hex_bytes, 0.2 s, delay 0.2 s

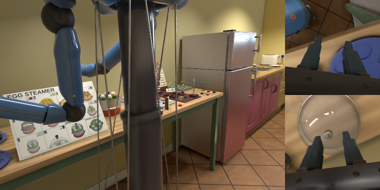R -545 323 1216, 0 100 0, -94 0 -33, 38. L -563 365 552, -1 100 0, -99 -1 -17, 41. Base. Camera 446, -1 25 97, 100 5 0

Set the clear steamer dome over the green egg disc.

7F17F48D18008008009758008008008008008008F7800800800
